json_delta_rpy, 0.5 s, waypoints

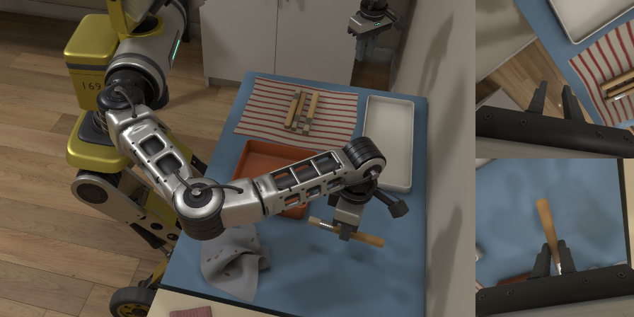R 515 -338 86, 1 0 -100, -29 -96 0, 15. L 577 249 106, 0 0 -100, -81 -59 0, 27. Base. Camera 377 -963 939, -9 68 -73, 99 12 -1

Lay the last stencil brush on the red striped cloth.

{"right": {"position": {"x": -15.3, "y": 168.4, "z": -2.6}, "rotation": {"roll": 0.3, "pitch": 0.3, "yaw": -32.1}, "grip": 0.00}, "left": {"position": {"x": 0.2, "y": 0.1, "z": -0.3}}}
